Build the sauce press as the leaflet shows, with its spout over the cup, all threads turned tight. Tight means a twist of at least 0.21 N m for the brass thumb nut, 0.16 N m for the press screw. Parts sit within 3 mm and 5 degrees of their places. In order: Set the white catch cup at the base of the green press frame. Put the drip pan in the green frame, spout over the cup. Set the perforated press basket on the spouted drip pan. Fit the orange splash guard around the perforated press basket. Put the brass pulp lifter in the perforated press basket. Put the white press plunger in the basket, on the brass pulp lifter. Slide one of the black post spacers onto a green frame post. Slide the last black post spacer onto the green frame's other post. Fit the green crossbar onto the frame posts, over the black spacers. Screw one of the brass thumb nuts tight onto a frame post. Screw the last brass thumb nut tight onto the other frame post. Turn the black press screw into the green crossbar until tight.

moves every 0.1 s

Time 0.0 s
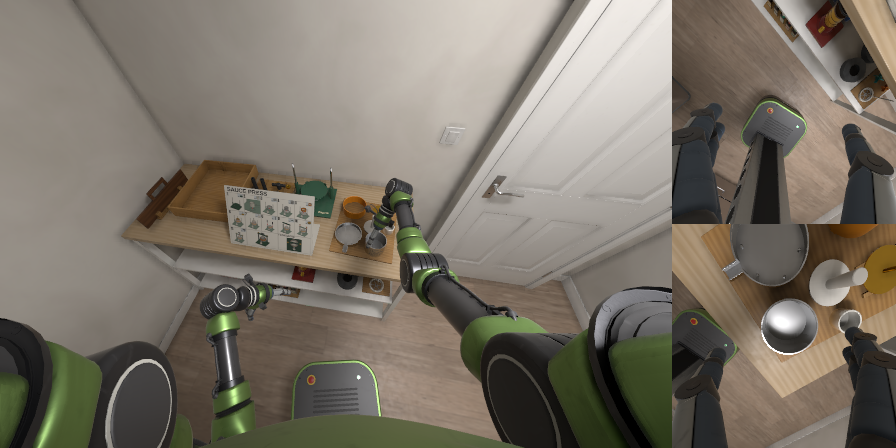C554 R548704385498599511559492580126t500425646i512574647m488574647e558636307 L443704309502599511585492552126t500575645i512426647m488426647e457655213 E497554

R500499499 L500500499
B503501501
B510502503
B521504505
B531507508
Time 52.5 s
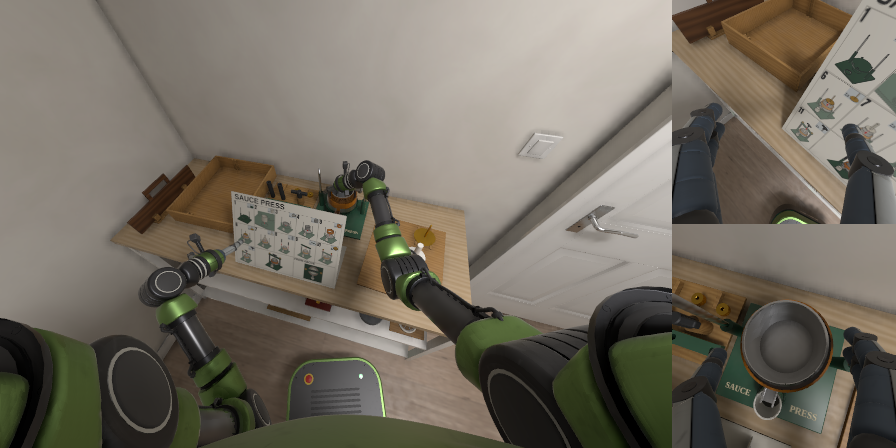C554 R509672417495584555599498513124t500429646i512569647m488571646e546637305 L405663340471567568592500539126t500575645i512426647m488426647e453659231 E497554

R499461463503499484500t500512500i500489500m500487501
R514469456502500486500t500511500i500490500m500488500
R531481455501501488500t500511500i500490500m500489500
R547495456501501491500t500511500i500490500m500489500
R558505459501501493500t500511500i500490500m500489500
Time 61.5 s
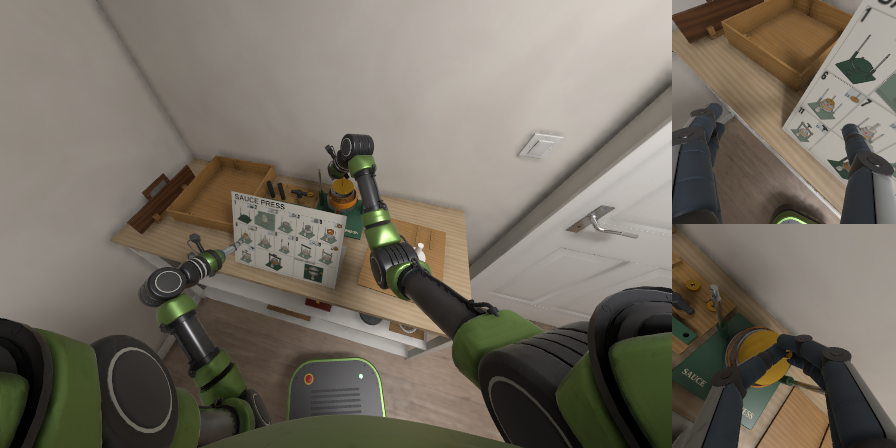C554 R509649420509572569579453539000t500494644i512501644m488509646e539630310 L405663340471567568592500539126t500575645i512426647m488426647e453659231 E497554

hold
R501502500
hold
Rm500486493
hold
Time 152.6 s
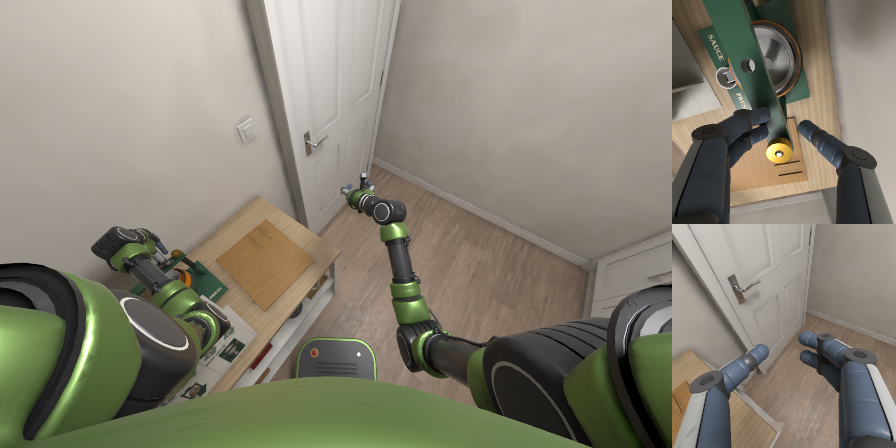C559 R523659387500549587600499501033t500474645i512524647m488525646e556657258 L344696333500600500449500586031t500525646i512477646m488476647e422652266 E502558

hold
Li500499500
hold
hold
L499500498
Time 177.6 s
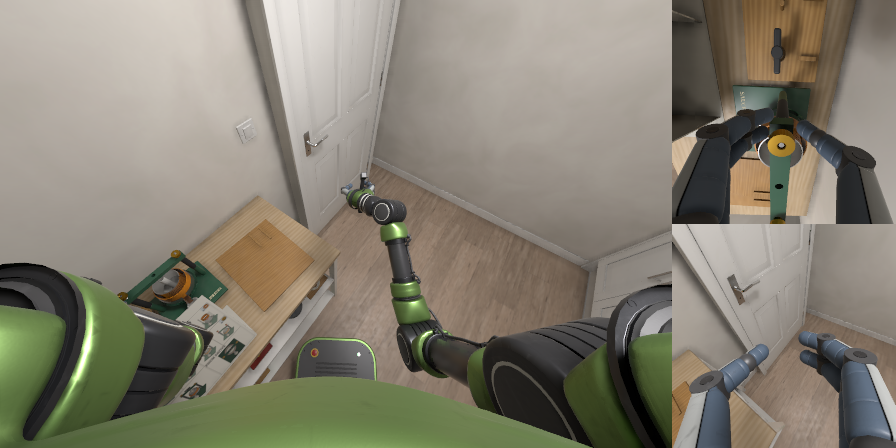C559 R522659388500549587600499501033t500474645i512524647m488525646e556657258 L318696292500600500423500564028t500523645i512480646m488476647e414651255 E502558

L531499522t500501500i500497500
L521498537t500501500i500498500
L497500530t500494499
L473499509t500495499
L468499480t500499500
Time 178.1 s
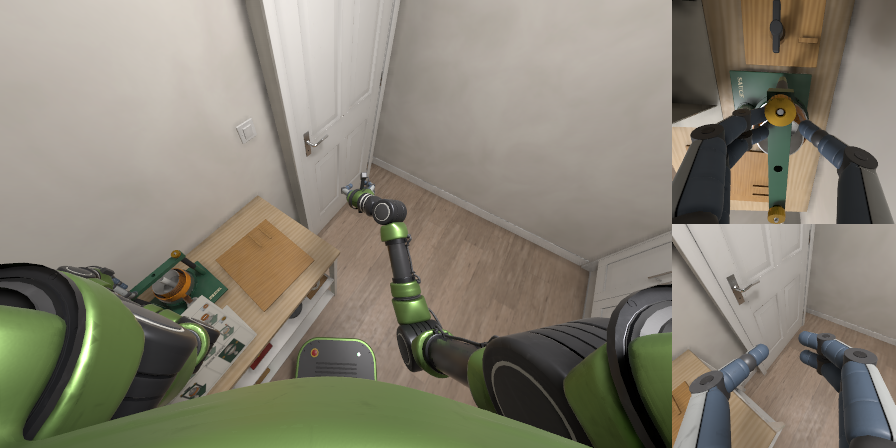C559 R522660388499549587600499501033t500474645i512524647m488525646e555657257 L321696301500600500423500563034t500525645i512472647m488476647e414651258 E502558

L478499461
L505499468i500511499
L527499488
L533500518i500501500
L522498537
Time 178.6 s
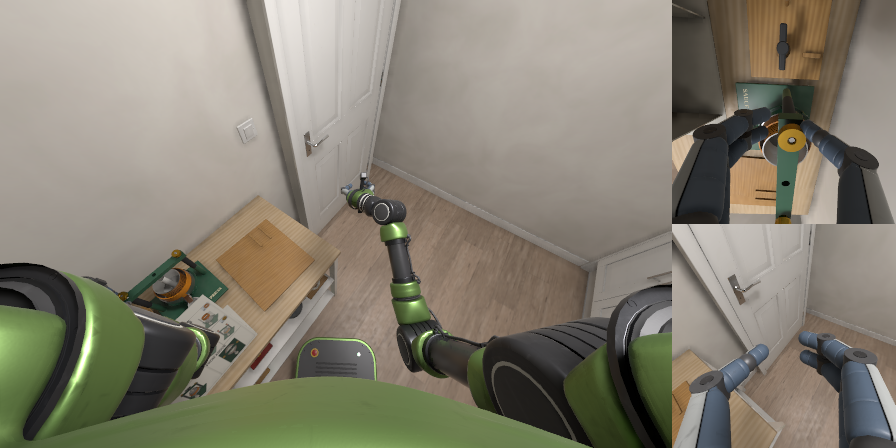C558 R523659388500549587600499501033t500474645i512524647m488525646e557657258 L323696294499600500423499563036t500530646i512477647m488476647e419653256 E502558

L498499531
L474498509
L468499479
L478499460
L504500467i500511498
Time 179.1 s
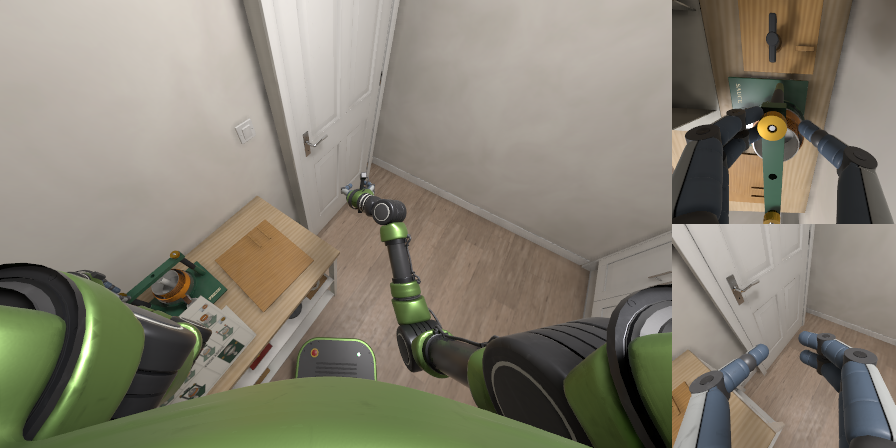C559 R522660387499549587600499501033t500474645i512524647m488525646e555657257 L317696296500600500423500563037t500525645i512472647m488470648e411650256 E502558

L526499488i500505499
L533500518i500501500
L522498537
L498499531
L474499509t500496499
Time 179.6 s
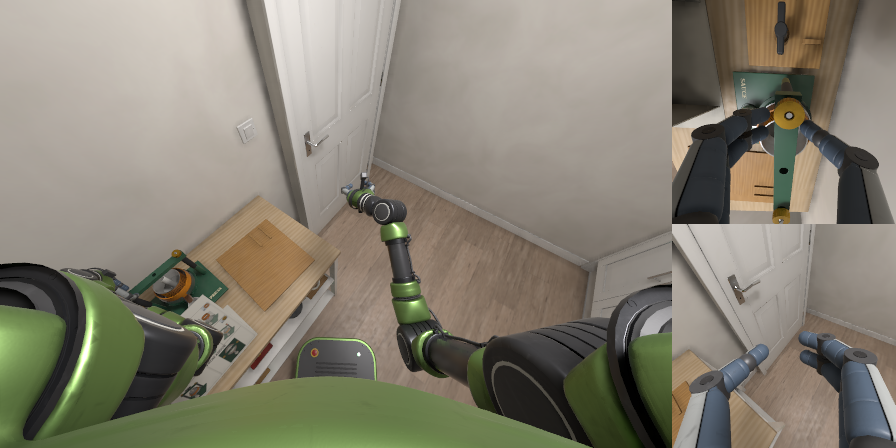C559 R523660388500549587600499501033t500474645i512524647m488525646e556657258 L324696301500600500423500563033t500526646i512476647m488476647e418652257 E502558

L468499479t500499500
L478499459
L504500467i500511498
L526499488
L533500518i500502500
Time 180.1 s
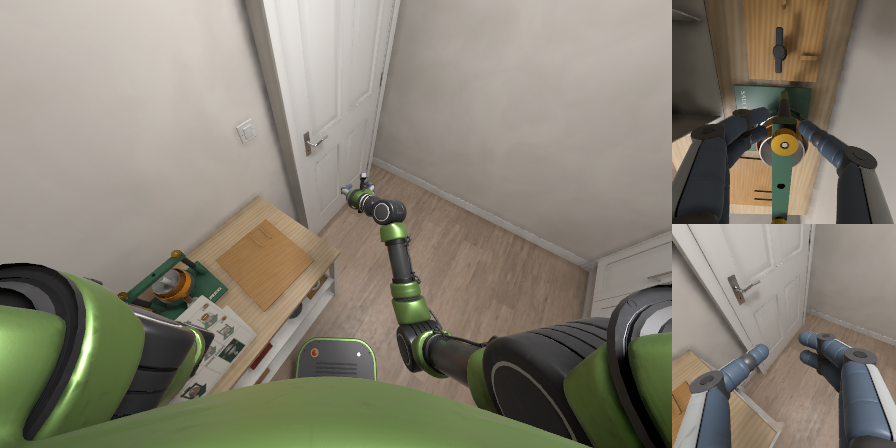C558 R523659388500549587600499501033t500474645i512524647m488525646e556657258 L320696293500600501423500563032t500525646i512476646m488475647e416652256 E502558

L522498537
L498499531i500499500
L474498509t500496499
L468499479
L478499459
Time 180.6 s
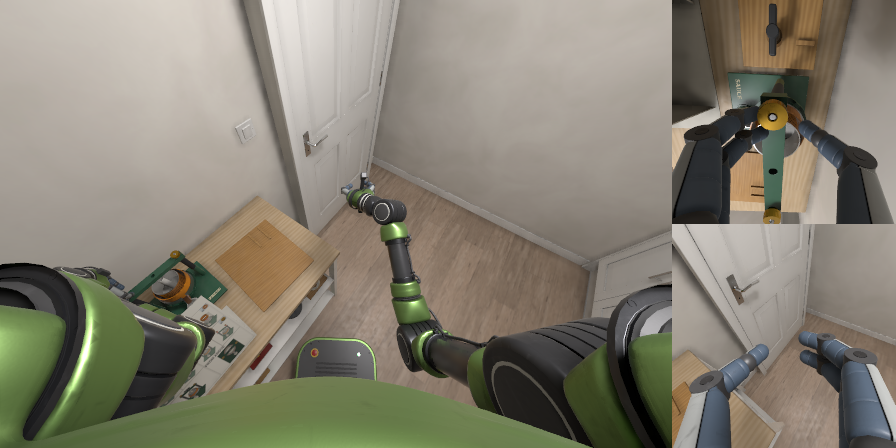C559 R522660387499549587600499501033t500474645i512524647m488525646e555657257 L318696299500600500423500563037t500525645i512467648m488476647e412650257 E502558

L504500467i500511498
L526499488i500506499
L533500518i500502500
L522498537
L498499531i500499501
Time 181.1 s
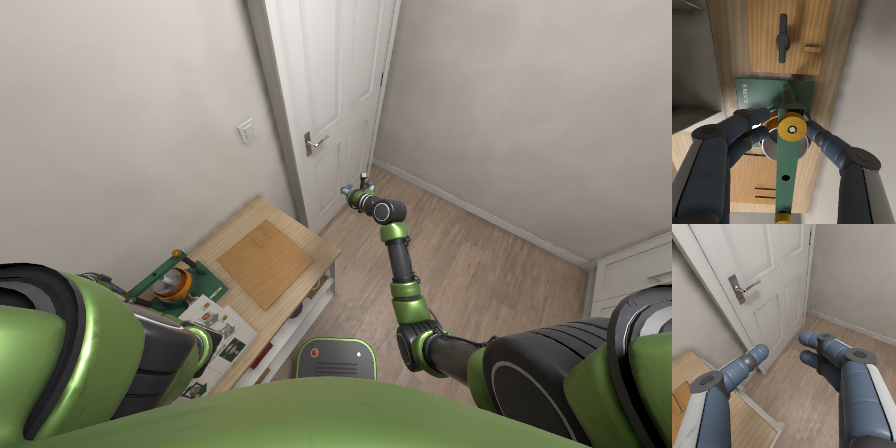C558 R523659388500549587600499501033t500474645i512524647m488525646e557657258 L325696298500600500423499563035t500528646i512477646m488476647e419653257 E502558

L474498509i500499500
L468499479
L478499459i500505499
L504500467i500511498
L526499488
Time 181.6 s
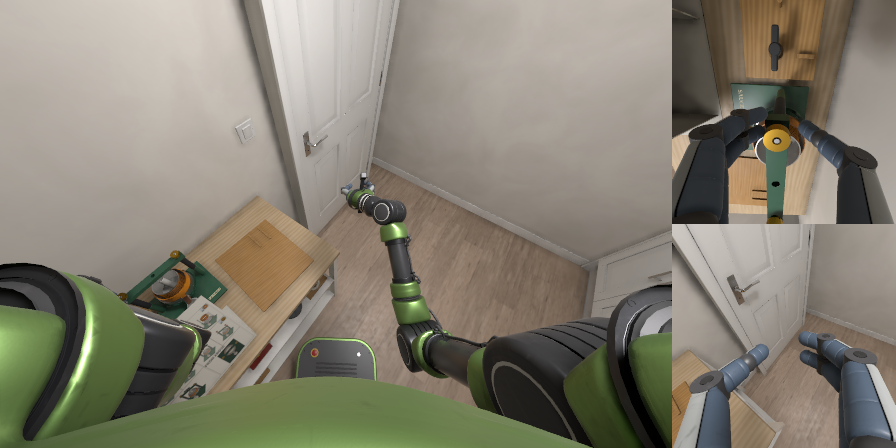C559 R522659387499549587600499501033t500474645i512524647m488525646e555657257 L317696293500600500423500563034t500525645i512475647m488474647e413651256 E502558

L533500518i500502500
L522498537
L498499531i500499501
L474499509i500499500
L469499479
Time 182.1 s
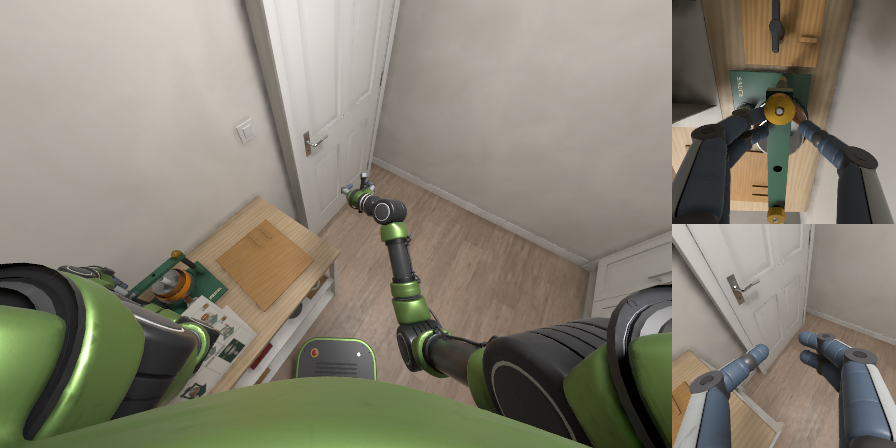C559 R522660388499549587600499501033t500474645i512524647m488525646e555657257 L321696301500600500423500563035t500525645i512471648m488476647e414651258 E502558

L478499459i500505499
L504500467i500511498
L526499488
L533500518i500502500
L522498537i500499500
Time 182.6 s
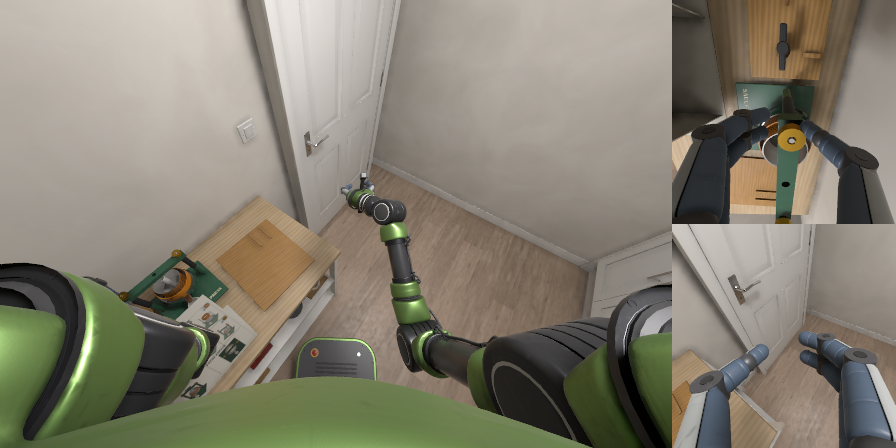C558 R523659388500549587600499501033t500474645i512524647m488525646e557657258 L323696294499600500423499563036t500529646i512477646m488476647e419653256 E502558

L498499531
L474498509i500499500
L468499479
L478499460
L504500467i500511499
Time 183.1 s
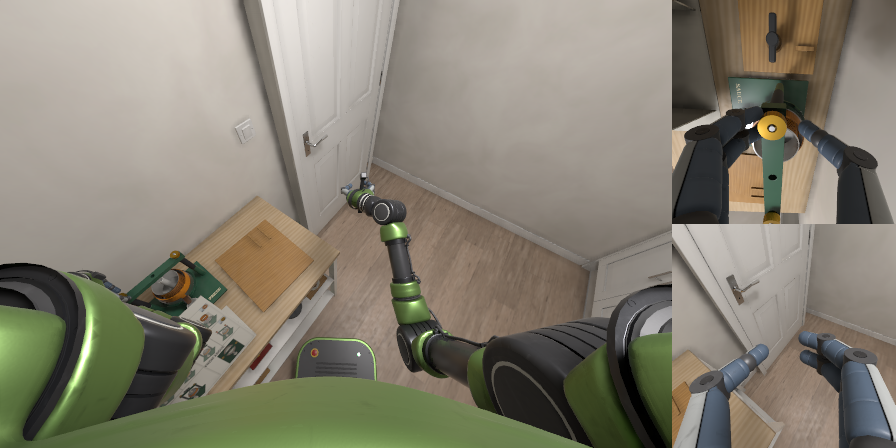C559 R522660387499549587600499501033t500474645i512524647m488525646e555657257 L317696296500600500423500563037t500525645i512472647m488470648e411650256 E502558

L526499488
L533500518i500502500
L523498537
L498499531i500499500
L474499509
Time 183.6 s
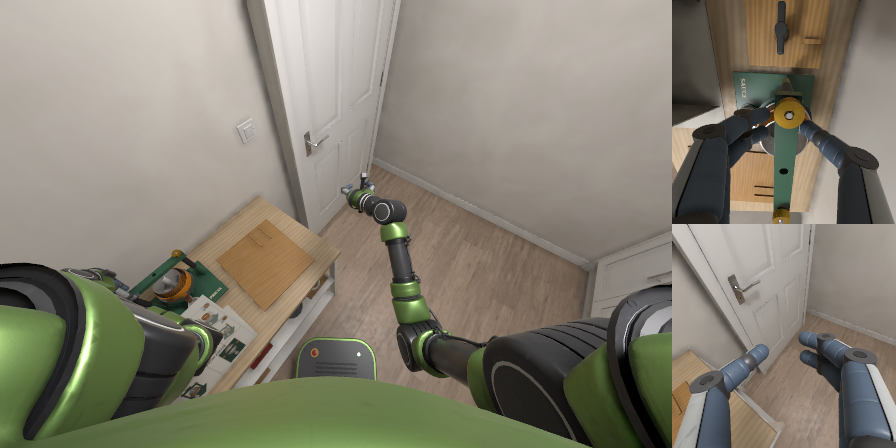C559 R523660388500549587600499501033t500474645i512524647m488525646e556657258 L324696301500600500423500563033t500526645i512477647m488476647e418652257 E502558

L468499479
L478499459
L504500467i500511498
L526499488
L533500518i500502500
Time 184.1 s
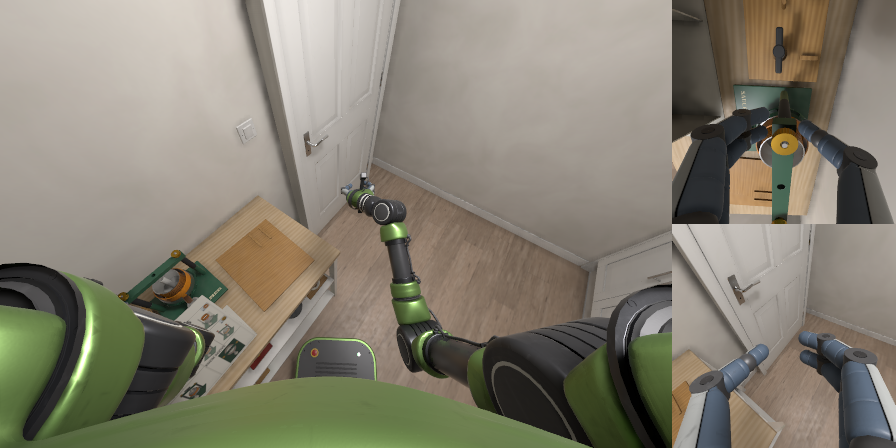C558 R523659388500549587600499501033t500474645i512524647m488525646e556657258 L320696293500600501423500563032t500525645i512476646m488475647e416652256 E502558

L522498537
L498499531i500499500
L474498509
L468499479
L475499459
